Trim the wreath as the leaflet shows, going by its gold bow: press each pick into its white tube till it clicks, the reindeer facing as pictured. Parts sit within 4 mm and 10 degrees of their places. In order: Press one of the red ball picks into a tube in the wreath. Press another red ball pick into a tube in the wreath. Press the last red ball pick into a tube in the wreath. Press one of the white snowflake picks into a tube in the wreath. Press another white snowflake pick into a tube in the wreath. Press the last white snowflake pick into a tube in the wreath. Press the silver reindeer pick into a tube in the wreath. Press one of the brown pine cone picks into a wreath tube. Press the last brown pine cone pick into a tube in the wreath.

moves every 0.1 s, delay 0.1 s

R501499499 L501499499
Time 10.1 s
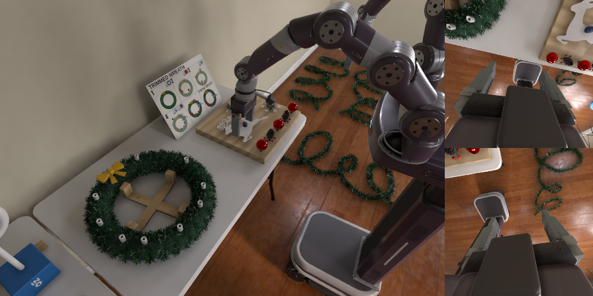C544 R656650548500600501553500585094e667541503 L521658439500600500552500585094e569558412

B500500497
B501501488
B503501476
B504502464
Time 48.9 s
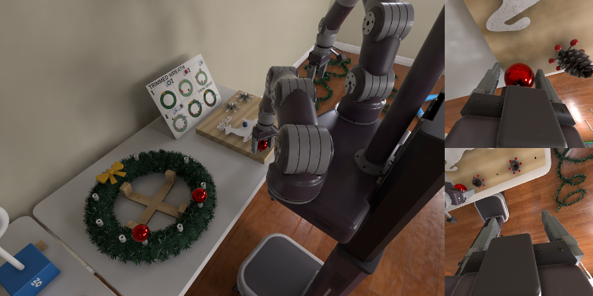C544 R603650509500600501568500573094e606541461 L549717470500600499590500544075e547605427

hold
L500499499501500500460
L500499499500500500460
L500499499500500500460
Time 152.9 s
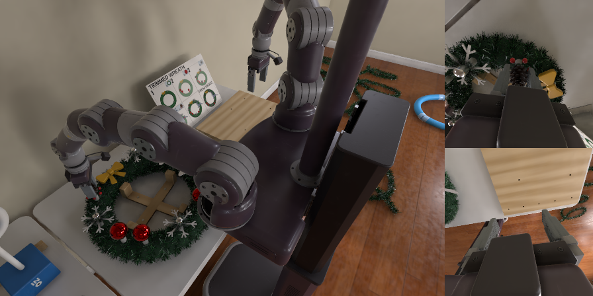C544 R539650501500600501557500582094e549542453 L384696395500600500472500596037e433597370

L501493499
hold
hold
L501499499
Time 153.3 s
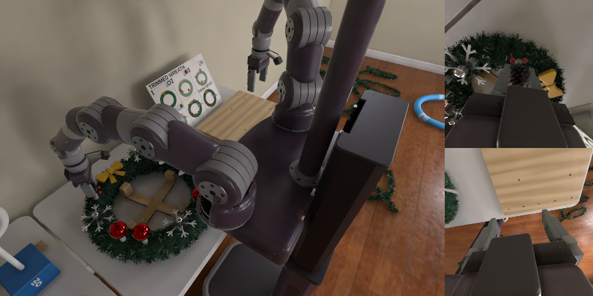C544 R539650500500600501557500582094e549542453 L384695395500600500472500596038e433595370

L501500499
L501503499
L501506499499500500515
hold
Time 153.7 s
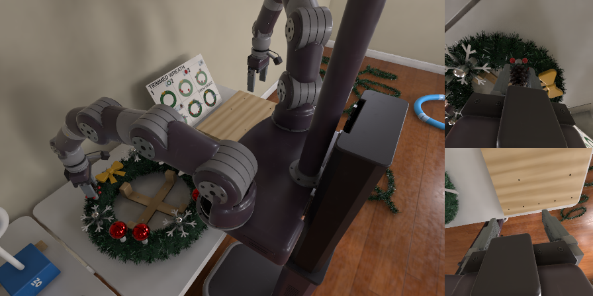C544 R539650500500600501557500582094e549542453 L384695395500600500472500596038e433596370

L502502499
L501500499500500500500
L501498499
L501491498
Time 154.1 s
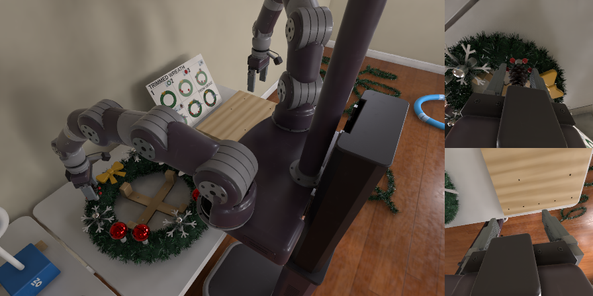C544 R539650501500600501557500582094e549542453 L384697395500600500472500596053e433597370

L501481499
L501466499
L504456498
L511453494
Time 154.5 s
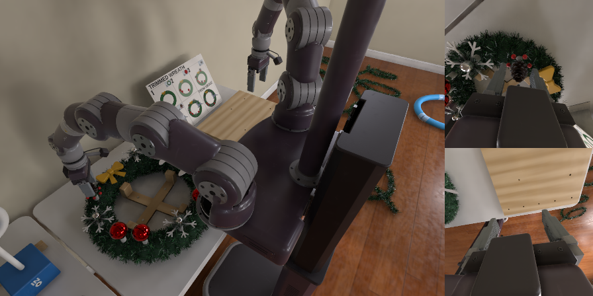C544 R539650500500600501557500582094e549542453 L384689395500600500472500596052e434590369

L520455489500500500540
L529460485500500499540
L535465482499500499530
L536470482
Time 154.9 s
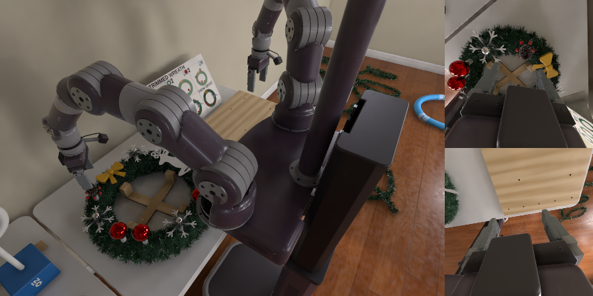C544 R539650501500600501557500582094e549542453 L392671391499600500472499596092e440570366

L533474483
L525480487
L517487491
L509493495500500499500
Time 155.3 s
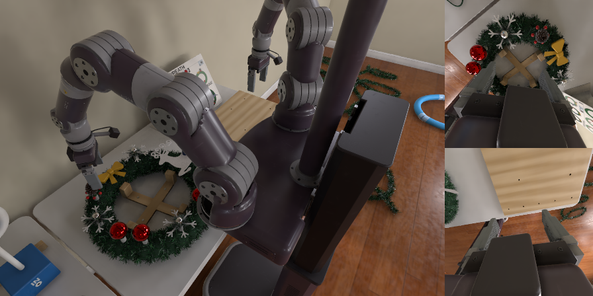C544 R539650500500600501557500582094e549542453 L404661385499600500472500596094e449555362

hold
hold
hold
hold
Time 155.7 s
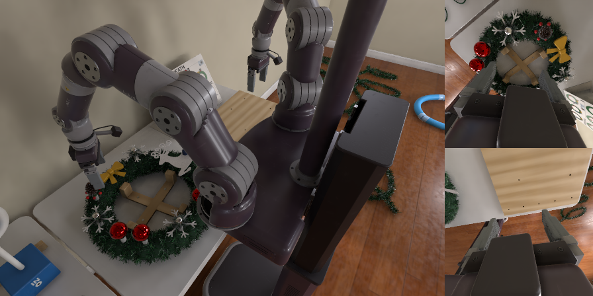C544 R539650501500600501557500582094e549542453 L407659384500600500471500596094e450553361

hold
hold
hold
hold
